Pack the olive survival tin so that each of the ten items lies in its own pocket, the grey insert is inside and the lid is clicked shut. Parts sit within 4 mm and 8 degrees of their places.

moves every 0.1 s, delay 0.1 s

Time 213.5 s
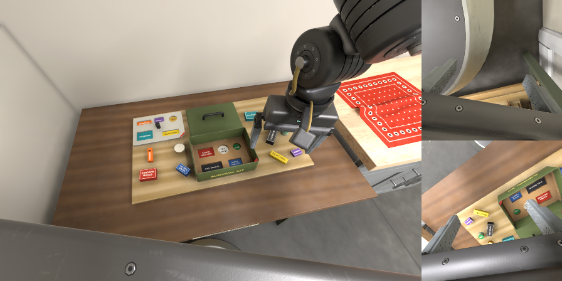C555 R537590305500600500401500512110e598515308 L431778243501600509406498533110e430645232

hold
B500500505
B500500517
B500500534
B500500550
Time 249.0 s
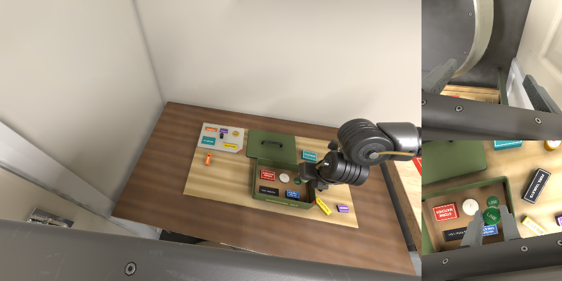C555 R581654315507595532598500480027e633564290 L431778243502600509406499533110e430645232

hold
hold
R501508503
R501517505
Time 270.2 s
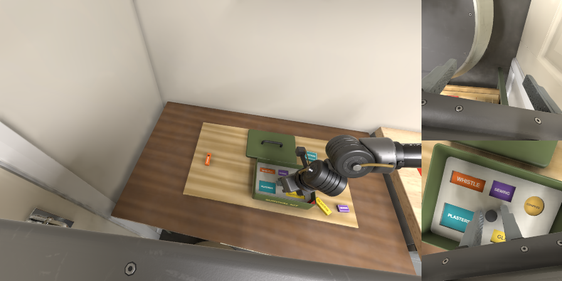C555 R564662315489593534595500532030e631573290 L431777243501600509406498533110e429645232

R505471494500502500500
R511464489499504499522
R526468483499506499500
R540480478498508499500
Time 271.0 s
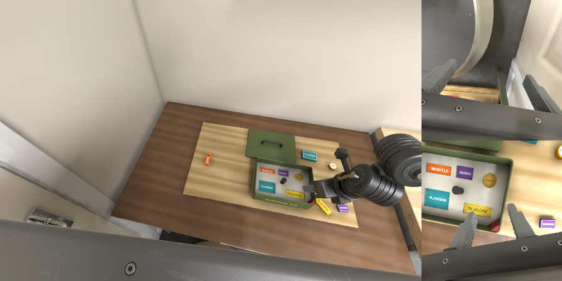C555 R585650303494594533598500517052e645561275 L431777243501600509406498533110e429645232

R551516479499509500500
R551516479498509500500
R548518480499508500500
R543519483499507500500
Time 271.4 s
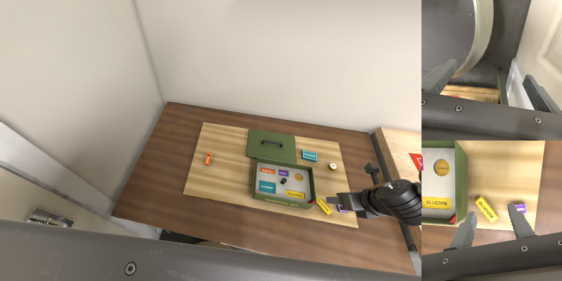C555 R605656295498595532600500505052e655562248 L431777243501600509406498533110e429645232

R530518489499506500500
R518514495499504500500
R508509499
hold
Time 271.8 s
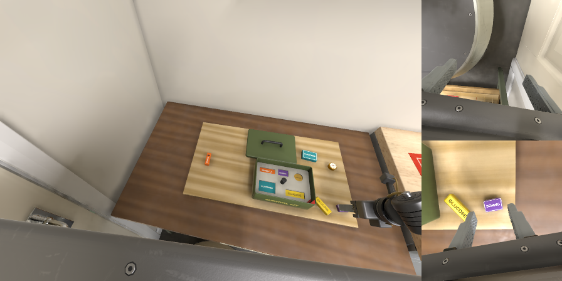C555 R616662291500595531600500499052e657561237 L431777243501600509406498533110e429645232

hold
hold
hold
hold
R499500500
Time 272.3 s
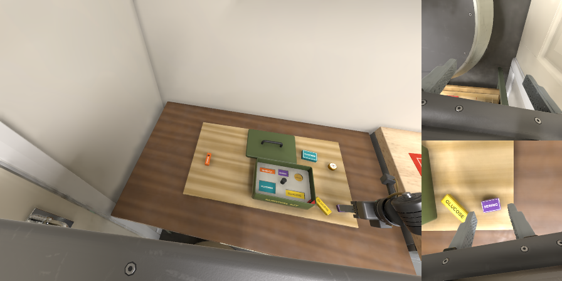C555 R616663291500595531600500499052e657561236 L431777243501600509406498533110e429645232

R499500500
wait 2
R499506502500501500500e500500507
R499513504501502500500
R499518507
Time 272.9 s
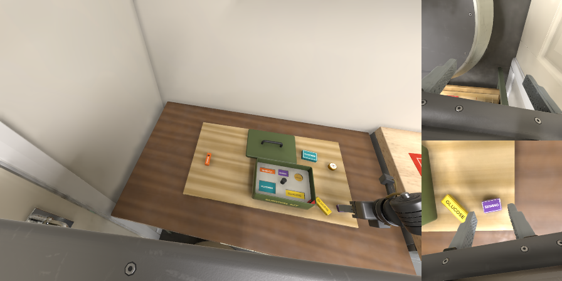C555 R616664292500595531600500498052e657562237 L431777243501600509406498533110e429645232

R500519507500501500500
R500515505
R500510503
hold
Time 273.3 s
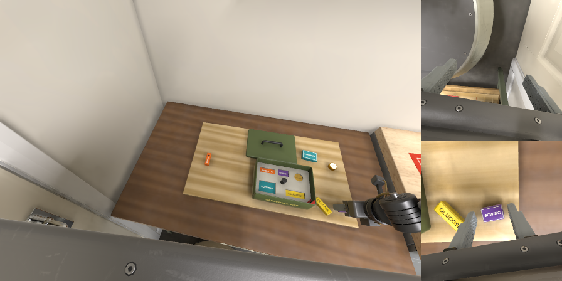C555 R616671294501595531600500497052e656565242 L431777243501600509406498533110e429645232

hold
hold
R500500500500500500482
hold
hold
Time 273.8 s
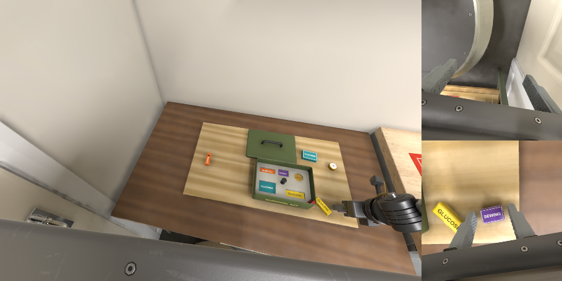C555 R616671294501595531600500497046e656565242 L431777243501600509406498533110e429645232

hold
hold
hold
R499490500
R497479502500501500500
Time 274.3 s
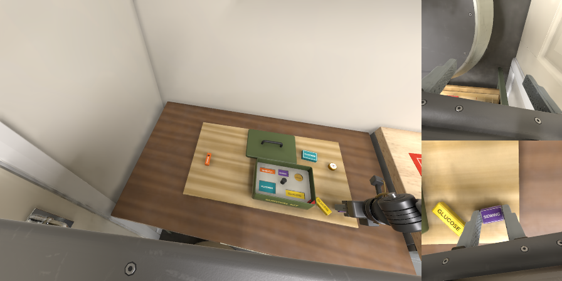C555 R616671294501595531600500497035e656565242 L431777243501600509406498533110e429645232

R488466507500502500500
R477460513500504500500
R463462522500505500500
R454471528500505499500e480495572
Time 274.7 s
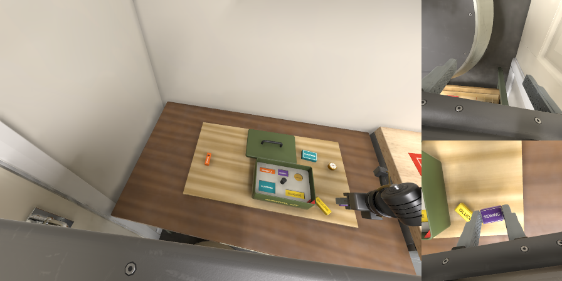C555 R610659297502595531600501493035e656562244 L431777243501600509406498533110e429645232

R448483532500505499500e469497587
R446490533499504499500e458497590
R445494533499505500500e449498585 Le500500500
R446496532500505500500e444497576
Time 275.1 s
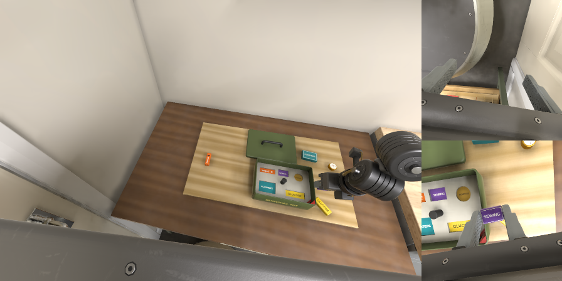C555 R591652309504595531599500487035e646561273 L431778243501600509406498533110e430645233

R447499531500505500500e442498566 Le498501494
R451502529500504500500e445499553
R463506523500503500500e458504535
R477508515500503500500
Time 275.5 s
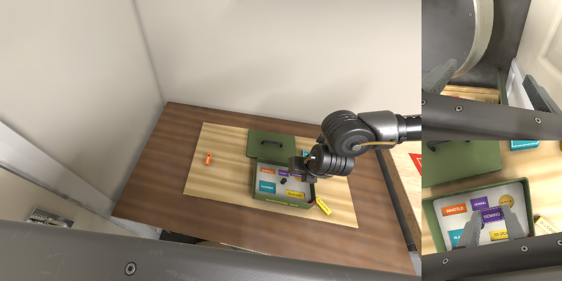C555 R571652320506595530598500481035e625560299 L431778243502600509406499533110e430645232

R490507506
hold
hold
hold
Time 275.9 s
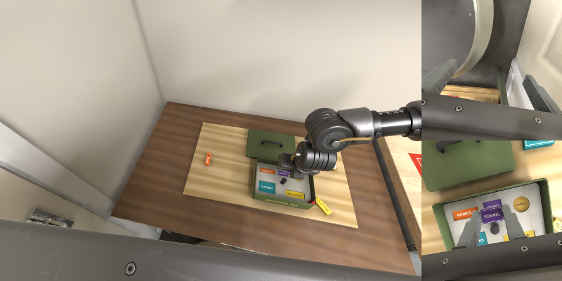C555 R567654323507595530598500479035e617562304 L431778243501600509406498533110e430645233

hold
hold
hold
R501500500
R501500500
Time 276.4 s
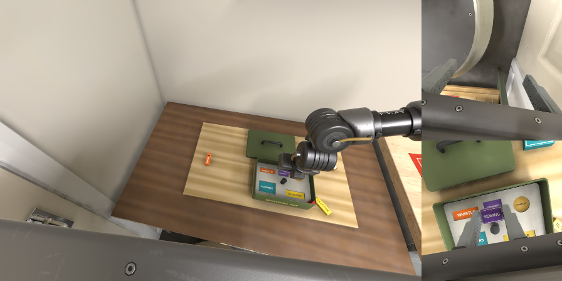C555 R567654323507595530598500479035e618562304 L431778243501600509406498533110e430645233

R501500500
hold
hold
R500507502
R501514504500499500500
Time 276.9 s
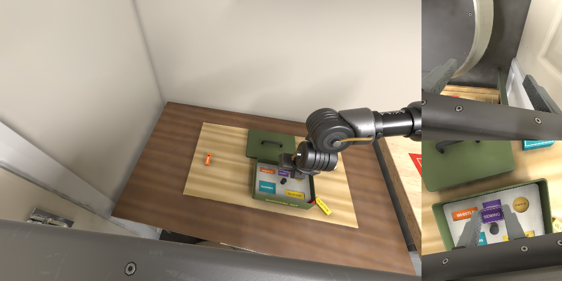C555 R568654323507595530598500479035e618562304 L431778243501600509406498533110e430645233

R501519505
R501518504
R500514502
R500510500
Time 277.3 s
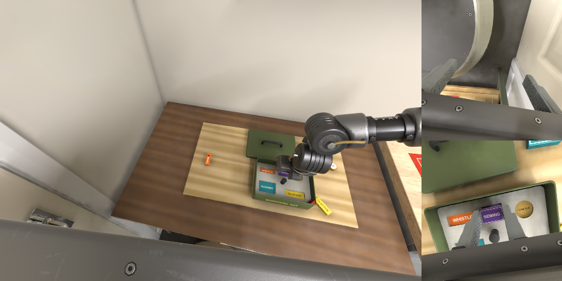C555 R568661325506595530598500480035e618567302 L431778243501600509406498533110e430645233

R500506500
hold
hold
hold
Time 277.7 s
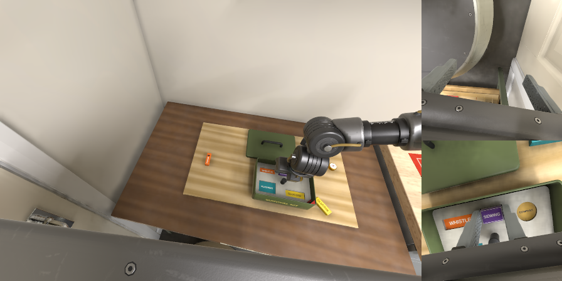C555 R568663325506595530598500480035e619569302 L431778243501600509406498533110e430645233

R500499500500500500512
hold
hold
hold
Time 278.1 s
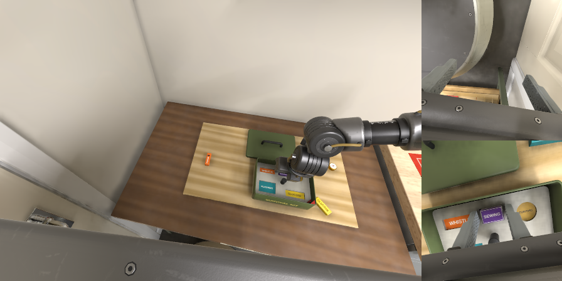C555 R568663325506595530598500480047e619569302 L431778243501600509406498533110e430645233

R500499500
R500492498
R501483498
R511474503501502500500
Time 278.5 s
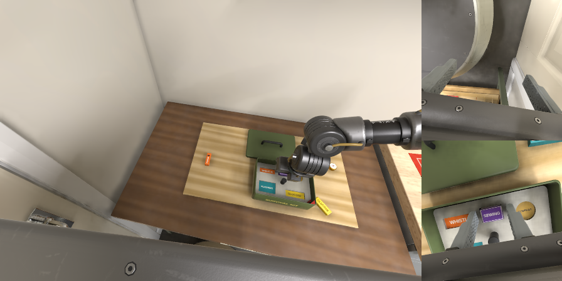C555 R568662324506595530598500480047e619569302 L431778243501600509406498533110e430645233

R523471510501503500527
R537480520501504500500
R546492526501504500500e531489474
R552503531501505500500e529495473
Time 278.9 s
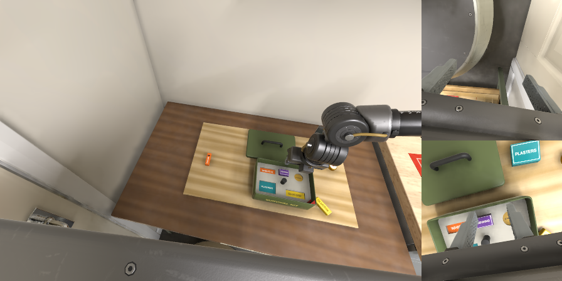C555 R580653331508595531597500476063e628561296 L431778243502600509406499533110e430645233

R551509532501505500500
R547515530501504500500
R540520526501504499500
R527521518
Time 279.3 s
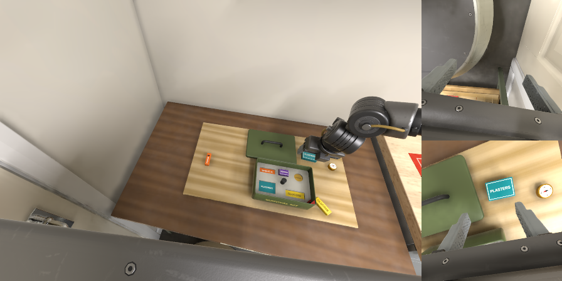C555 R596657341509594531596500471074e634561289 L431778243501600509406498533110e430645233

R515518511501502500500
R504511504501501500500
hold
R499501500
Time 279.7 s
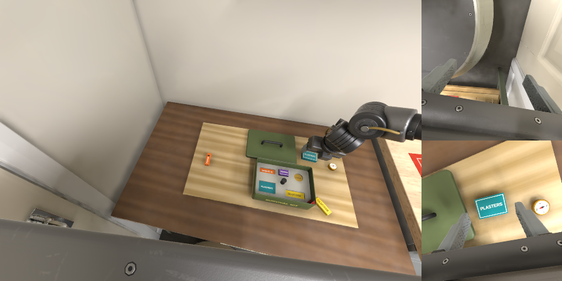C555 R602663345510594532595500468074e635565288 L431778243501600509406498533110e430645233

hold
hold
R501506502500499500500
R501512504500498500500
R501518506
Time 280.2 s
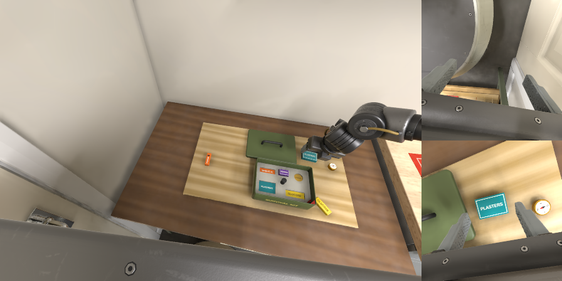C555 R602663345511594532595500469074e635565288 L431778243501600509406498533110e430645233

R501519506
R501516505500499500500
R501510503
hold
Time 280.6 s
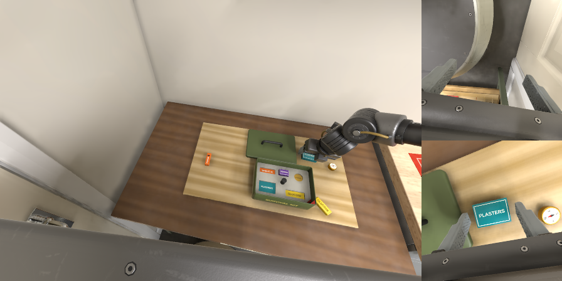C555 R602670347510594532595500470074e633570289 L431778243501600509406498533110e430645233

R500501500
hold
R500500500500500500481
hold
hold
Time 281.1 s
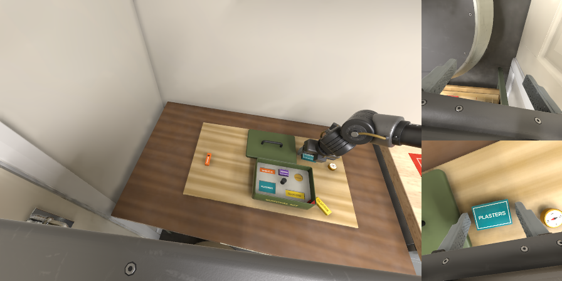C555 R602671348510594532596500471074e632570289 L431778243501600509406498533110e430645233

hold
hold
hold
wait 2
R500491500
